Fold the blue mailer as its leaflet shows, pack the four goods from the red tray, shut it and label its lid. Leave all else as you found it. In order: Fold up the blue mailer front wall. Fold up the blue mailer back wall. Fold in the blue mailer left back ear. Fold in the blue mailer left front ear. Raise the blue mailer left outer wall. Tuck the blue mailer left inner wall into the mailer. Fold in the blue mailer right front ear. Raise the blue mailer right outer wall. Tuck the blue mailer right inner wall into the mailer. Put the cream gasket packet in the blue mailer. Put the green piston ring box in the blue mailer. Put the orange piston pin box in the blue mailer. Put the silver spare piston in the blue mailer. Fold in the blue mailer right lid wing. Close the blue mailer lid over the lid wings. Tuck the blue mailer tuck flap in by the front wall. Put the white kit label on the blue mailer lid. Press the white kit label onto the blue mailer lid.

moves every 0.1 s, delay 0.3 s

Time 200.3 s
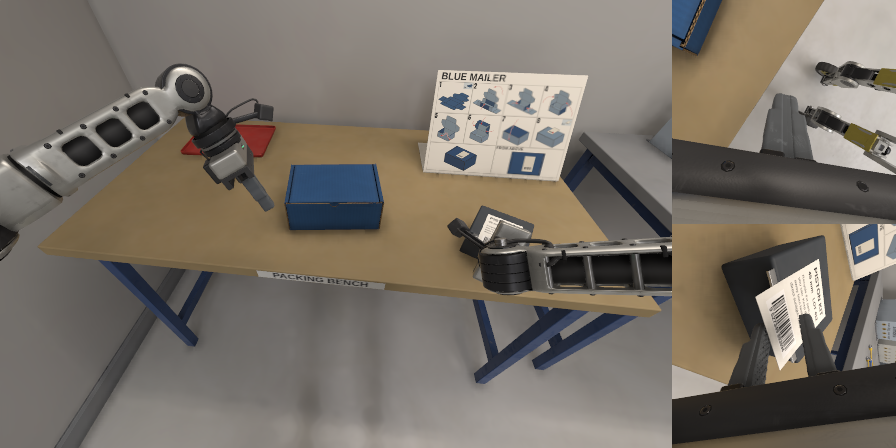C546 R584612344546557568533418547014e612541279 L467586346541591491526478406000e403549294 E500546

R496502494e499497502
R491494487
R487479482
R492462487
R495454493
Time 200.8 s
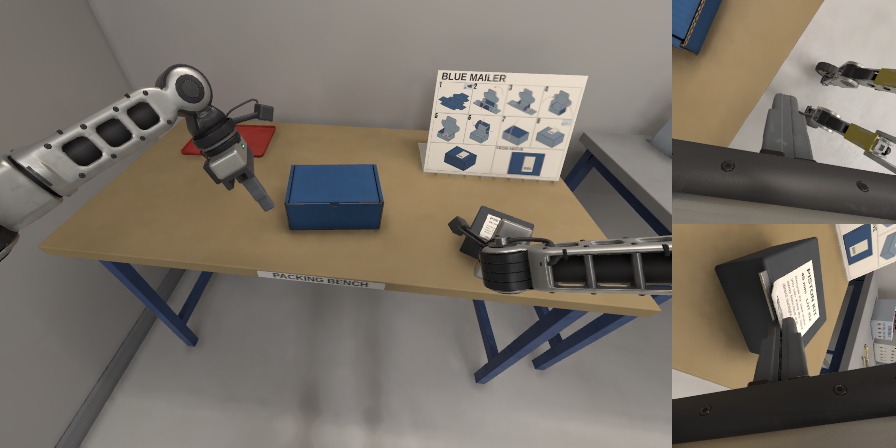C546 R584610345547556568532417546000e612540279 L467586346540591490526478406000e403549294 E500546

R496451495e508479491
R490454496500499500500e504481497
R480459498500497500500e497484504
R468472500500494500500e490487515
R456489504500490500500
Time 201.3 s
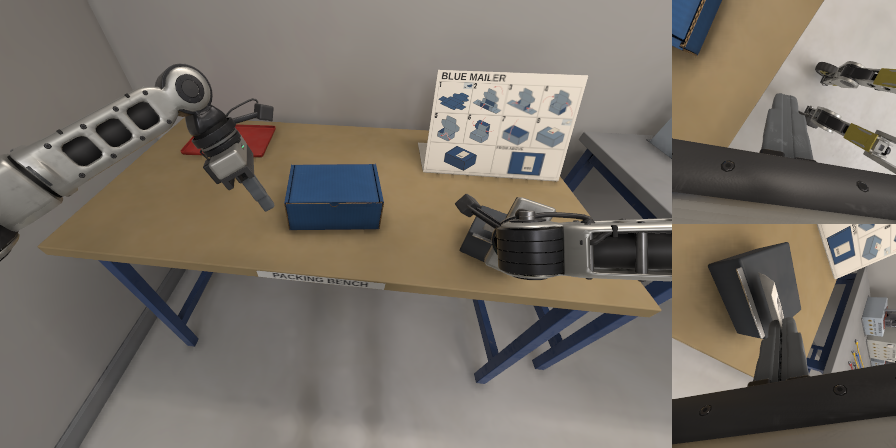C546 R580590338546558567533418547000e616532275 L467586346540591490526478406000e403549294 E500546

R450500506500488500500
R448505506500488500500
R448505505500488500500e469503529
R448505505500487500500e468502526
R448504505500487500500e467503524
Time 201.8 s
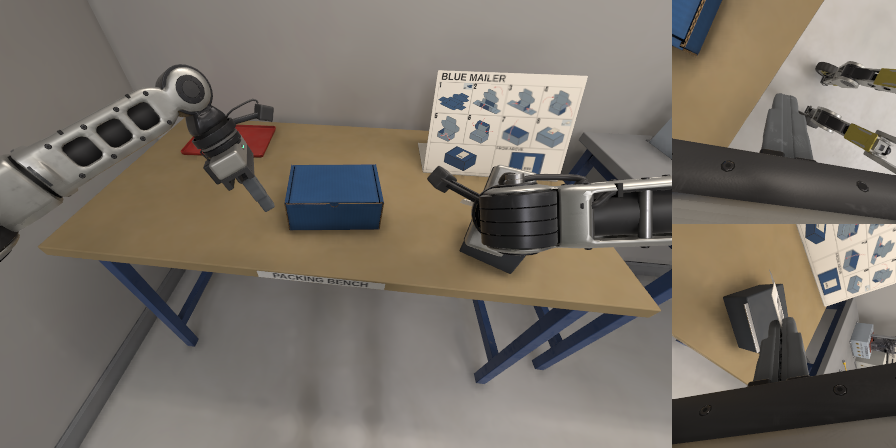C546 R560579339536558573525418552000e609528284 L467586346540591491526478406000e403549294 E500546

R448504505500488500500e467503521
R448505505500488500500e466504520
R447505504500487500500e467504517
R450503504500488501500e468502514
R456503503500489501500e472501511
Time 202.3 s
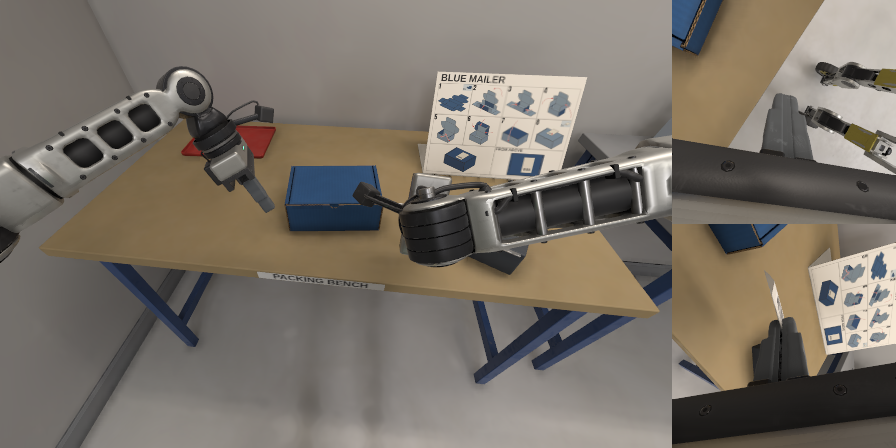C546 R531582342519558580512418556000e591530299 L467587346540591491526479406000e403549294 E500546

R465503503500491500500
R476502502500494500500
R486501501500497501500
hold
R499500500500499500500
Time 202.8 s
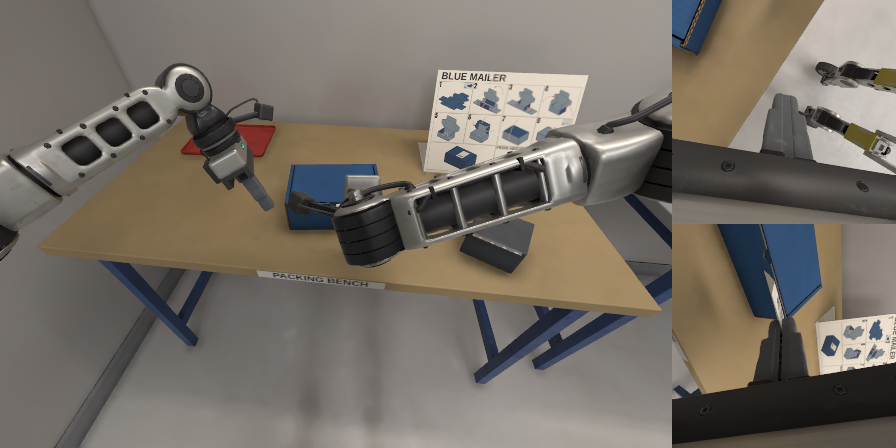C546 R506583344502558582500418558000e574531306 L467586346540591491526478406000e403549294 E500546

hold
hold
B504500500
B514500500
B527500500
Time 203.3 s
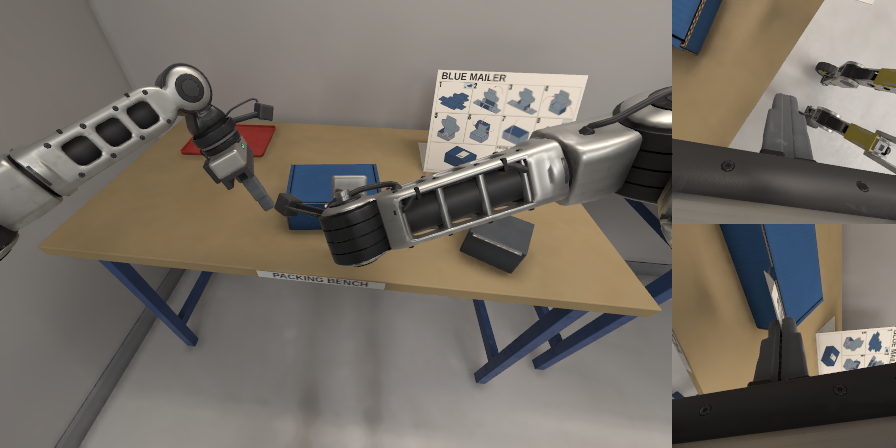C546 R503584344499558582499418558000e572531306 L467586346540591491526478406000e403549294 E500546

B540500500
B551500500
B557500500
B559500500
B557500500
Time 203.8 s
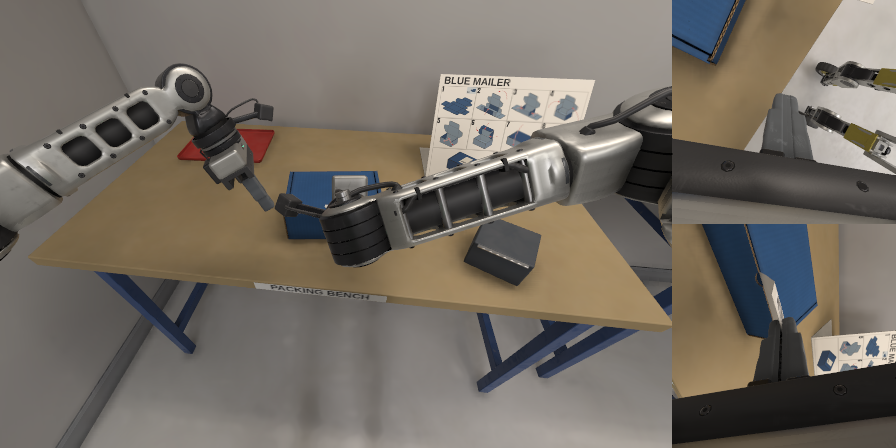C546 R503583344499558582499418558000e572531306 L467586346540591491526479406000e403549294 E500546

B552500500
B543500499
B532500499
B518500500
hold
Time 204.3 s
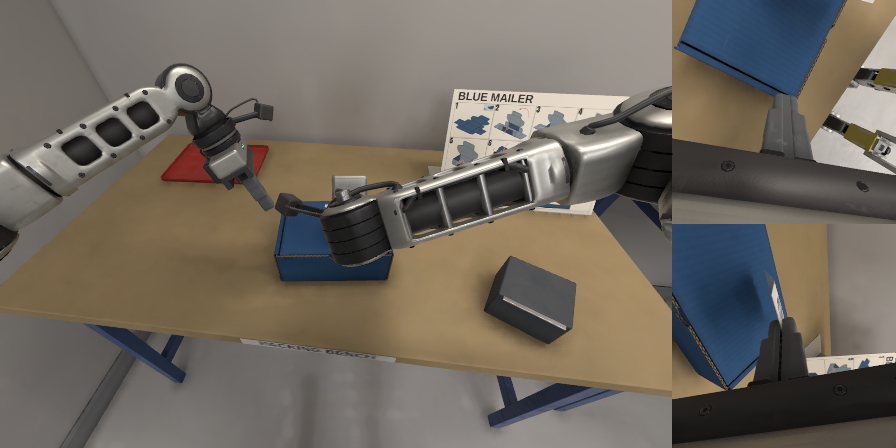C546 R503584344499558582499418558000e572531306 L467586346540591490526478406000e403549293 E500546

hold
hold
hold
hold
hold
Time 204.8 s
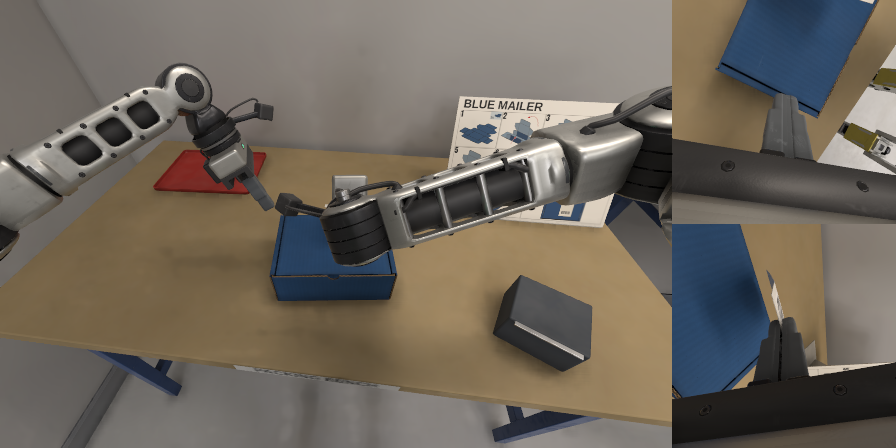C546 R503583344499558582499418558000e572531306 L467586346540591490526478406000e403549294 E500546

hold
R499510498 L507503505
R499519496 L515506510500499500500
R500521492 L524509516
R500519489 L528511519500498500500
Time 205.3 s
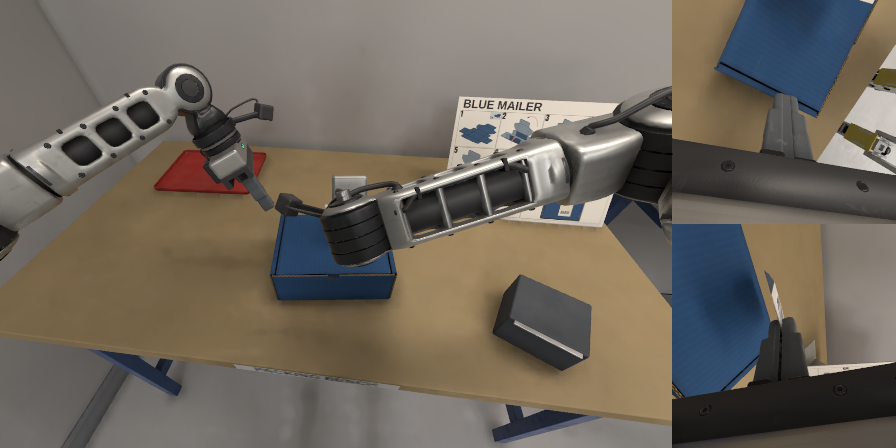C546 R503583344499558582499418558000e572531306 L467586346540591491526478406000e403549294 E500546

R500519487 L527511518
R500519487 L522509515501499500500
R500519487 L516506511501499500500
R500519488 L511504507
R500517492e495510499 L506502504
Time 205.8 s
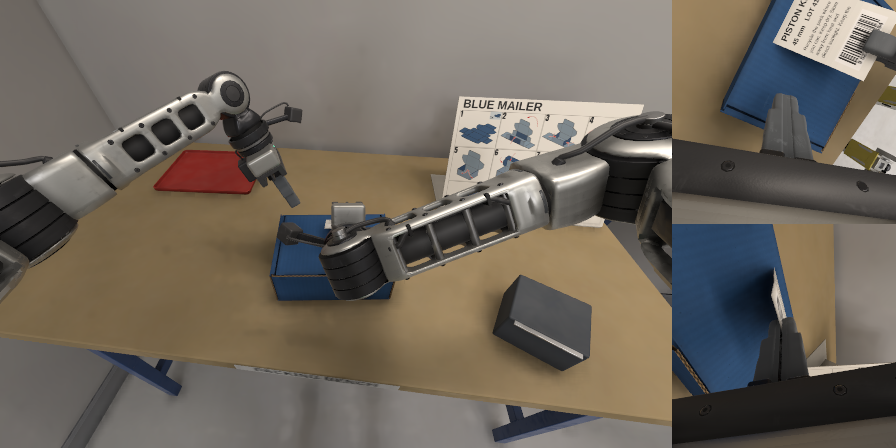C546 R502594339499558582499418558000e570538306 L479591354541591491528478407000e416550300 E500546

R500514496e496505500
R500508498
hold
hold
hold
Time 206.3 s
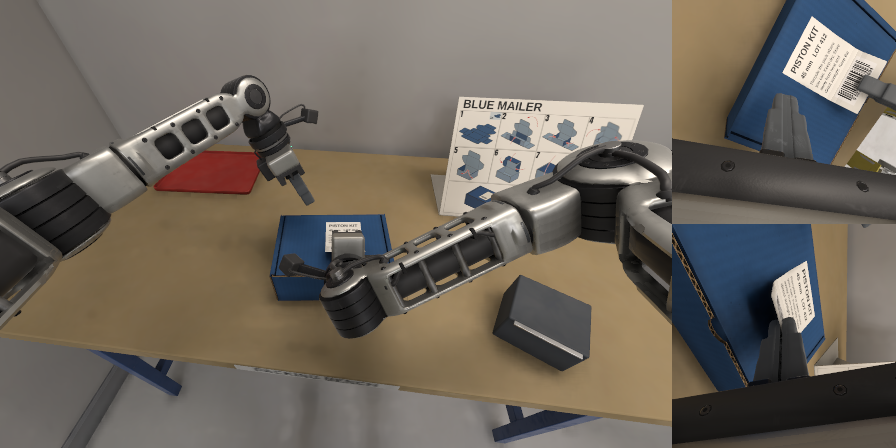C546 R502604334499558582499418558000e568544306 L485593357541591492529479407000e422550302 E500546

hold
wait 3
L517511497
L533521495500499500500
L534524495
L524522496
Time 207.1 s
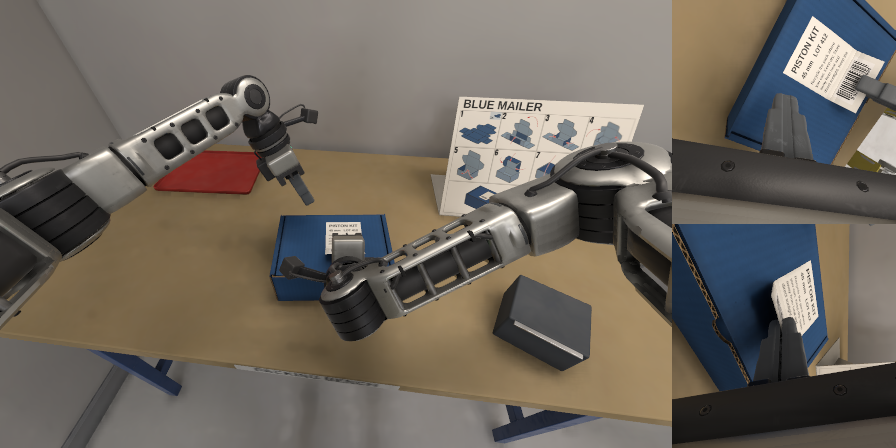C546 R502604334499558582499418558000e568544306 L485594358541591492529479407000e422550302 E500546

L512519498
L504515499
L501512499
L500508500
hold
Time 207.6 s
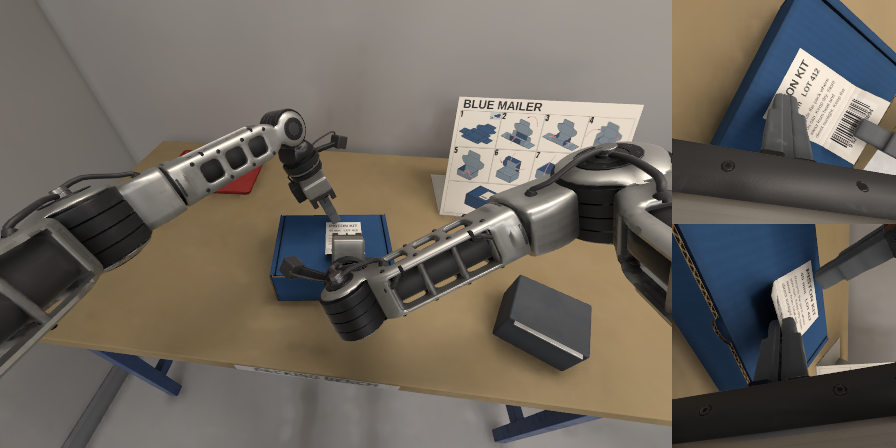C546 R502604334499558582499418558000e568544306 L498605355541591492530479407000e431556303 E500546

hold
R500498501500500500514
R500495503
hold
R500499500
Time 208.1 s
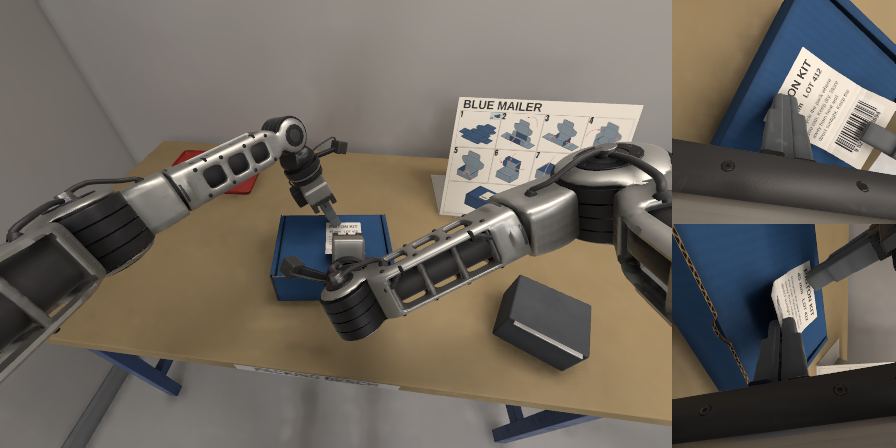C546 R503604334499558582499418558000e568545306 L499607355541591492530479407000e432557303 E500546

R500501493
R500502486
R500502481
R500501483500500500486
R500495504
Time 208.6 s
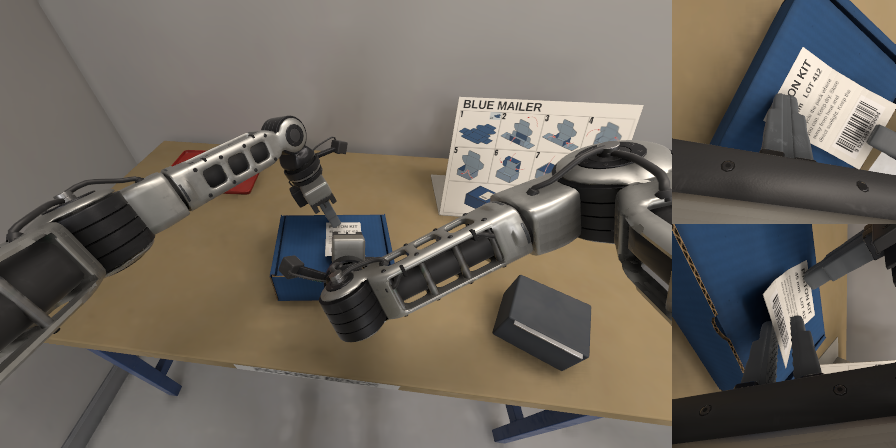C546 R503603333499557582499418557014e568544306 L499607355541591492530479407000e432557303 E500546

R500489526
R500492537500500500500e507484502
R499501537 Le500499501
R500510532
R500516526
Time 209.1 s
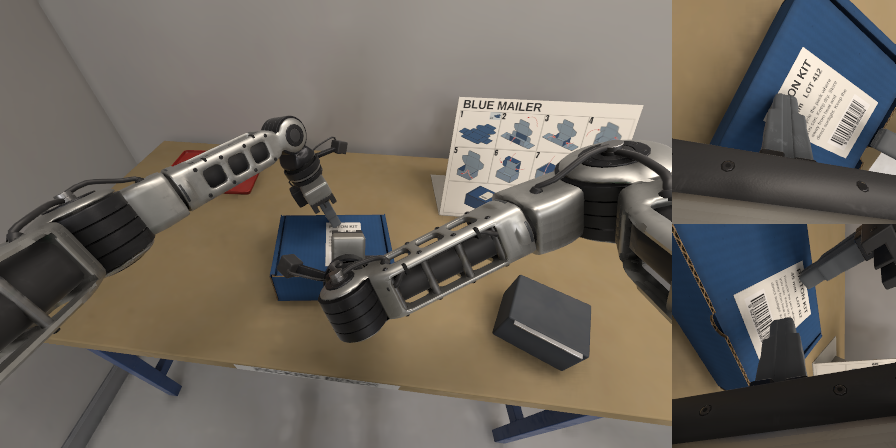C546 R502600335499557582499418557000e568544306 L499607355541591492530479407000e432557303 E500546

R500516515
R500512504
R500507496
R500503492
R500503486
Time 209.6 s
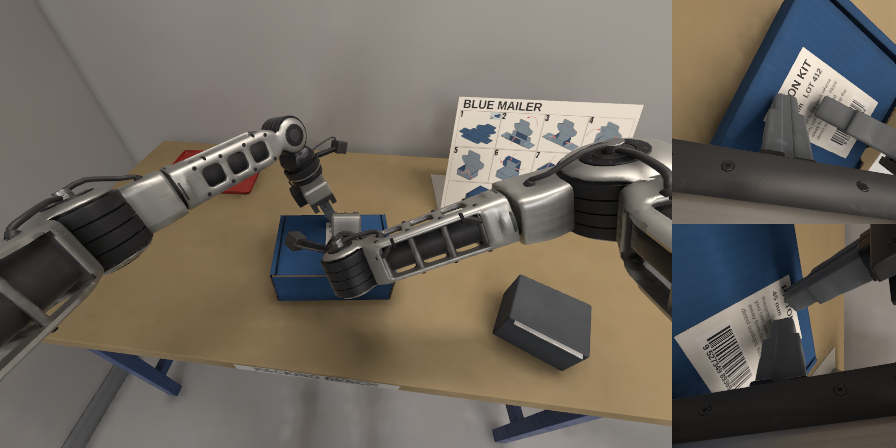C546 R502606348499557582499418557000e568543306 L499607355541591492530479407000e431556303 E500546

R500503481
R500503480
R500502480
R501502481e498501500
R501502483
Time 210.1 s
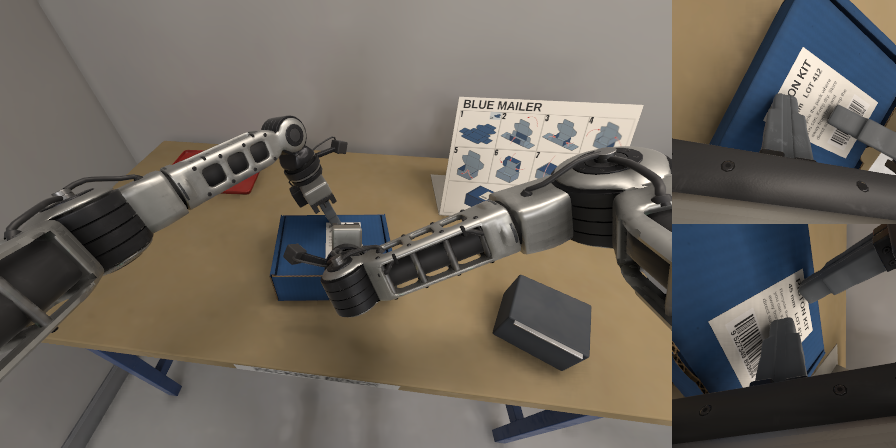C546 R502607342499557582499418557000e568546306 L499607355541591492530479407000e431556303 E500546

R500501487
R500500490
R500494492
R501488494
R501491497
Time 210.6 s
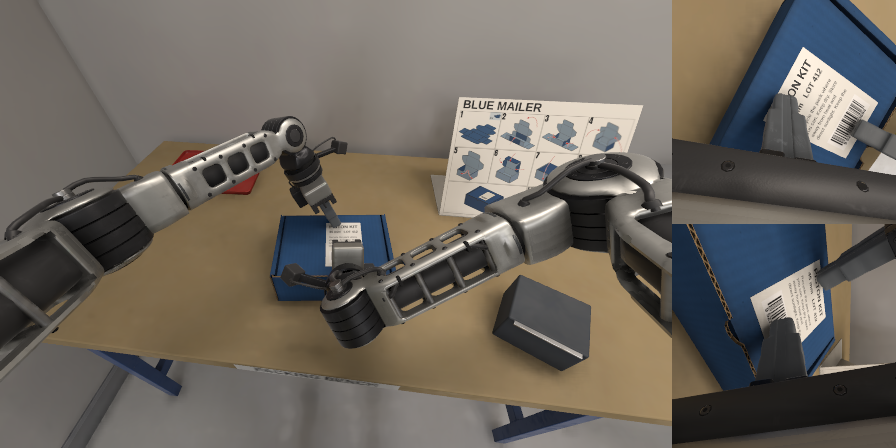C546 R502607333499557582499418557000e567547305 L499607355541591492530479407000e431556303 E500546

hold
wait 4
R499501501
hold
hold
hold
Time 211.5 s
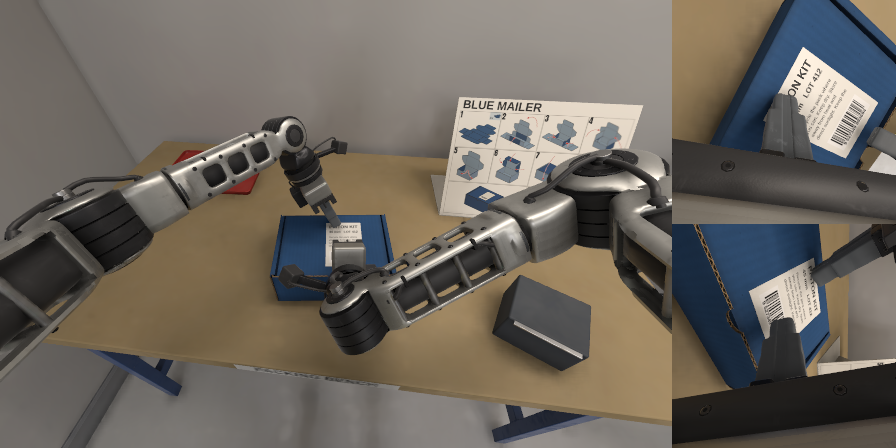C546 R503604331499557582499418557000e568546306 L499607355541591492530479407000e431556303 E500546

R507488501497500500510 L491489497500500501510
R514477501493500500520 L481474493500500501525
R520477500488500500500 L470470489500500500500
R525484499485500499514e534473493 L462478484499500500518
R527487500485500499500 L459482483
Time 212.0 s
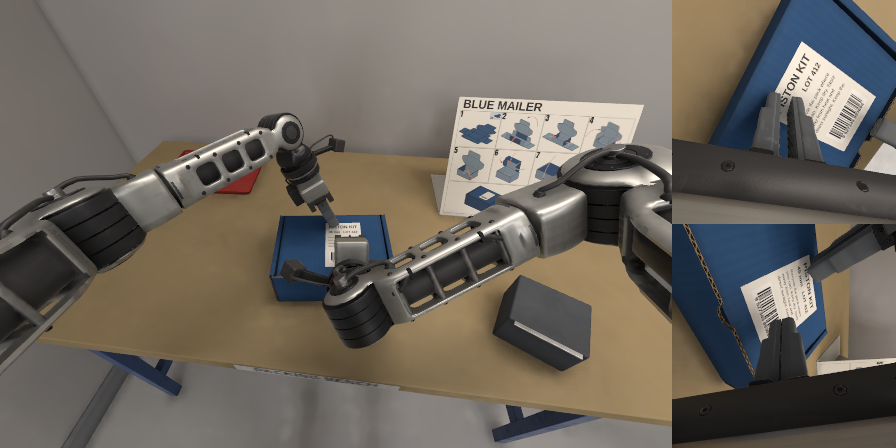C546 R504601331499560580499420560015e569545305 L496604354540591492530479407023e430556302 E500546

R527487499485500500513 L458482483500500500517e459493483
R528487499484500500500 L458482482e461491481
R528487499484500500513 L461484483e467491482
R528487499484500500500 L476491490499501500500e482496489
R526488499486500499500 L492497497e495499497
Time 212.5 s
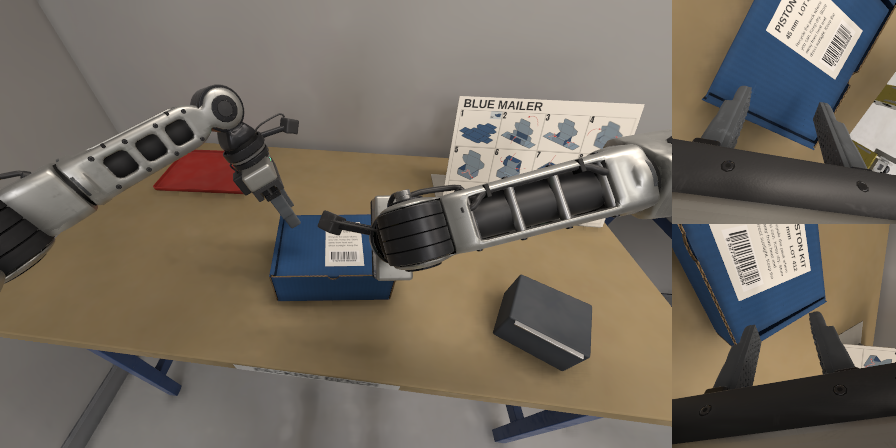C546 R518591330499580561498439580047e587531300 L475592346540591493531480407060e409552296 E500546

R516492500491500500500
hold
hold
hold
hold
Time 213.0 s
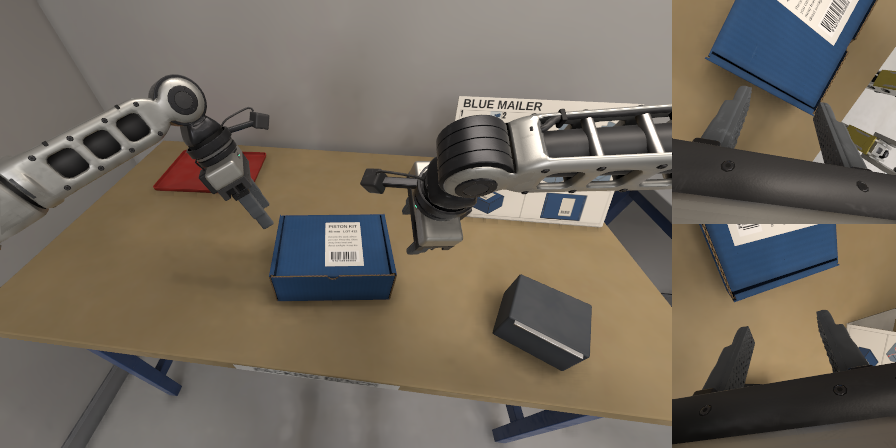C546 R530586330499591541498459591060e600524292 L466588342540591492530479407060e399550291 E500546

hold
hold
hold
hold
hold
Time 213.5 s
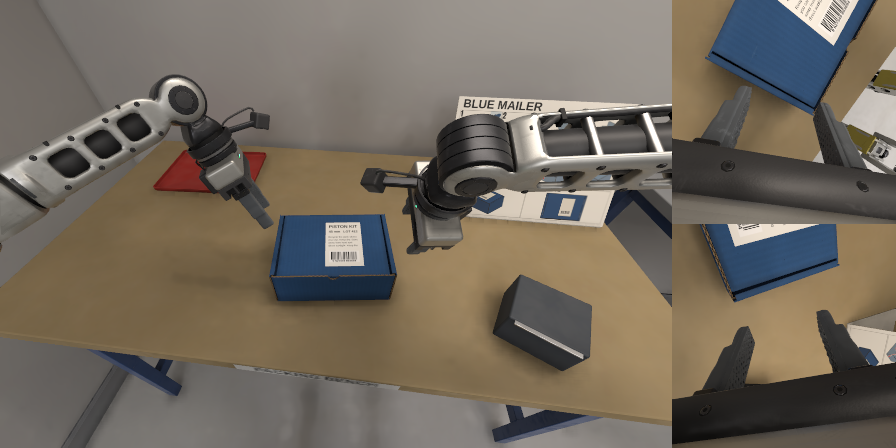C546 R530586330499591541498459591060e600524292 L466588342540591492530479407060e399550291 E500546

hold
hold
hold
hold
hold
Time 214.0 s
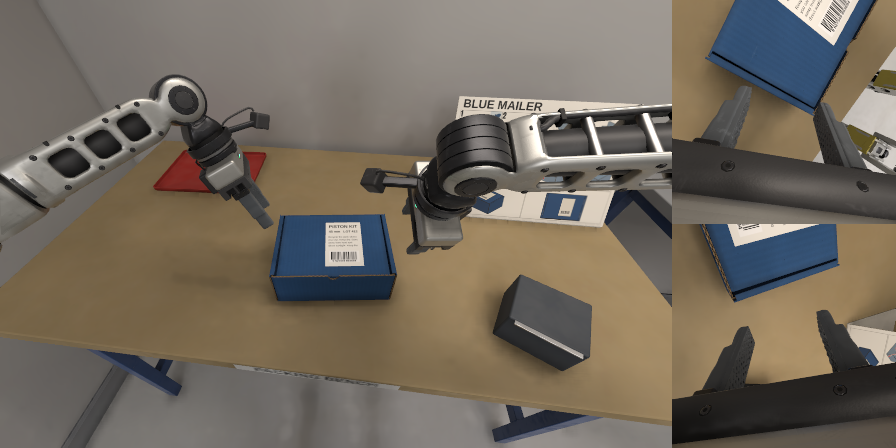C546 R530586330499591541498459591060e600524292 L466588342540591492530479407060e399550291 E500546

done
